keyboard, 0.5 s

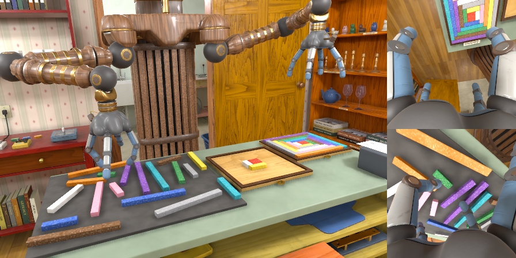R -284 354 874, 1 100 0, 99 -1 11, 72, tips 0 -46 179, 146 0 157, 0 46 179, -146 0 158. L 532 120 1233, 0 100 0, -59 0 -81, 195, tips 0 110 179, 110 0 179, 0 -110 179, -110 0 179. Camera 418, -1 27 96, 100 4 0

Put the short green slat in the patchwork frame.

R> a32 f10 s1 e1 x1
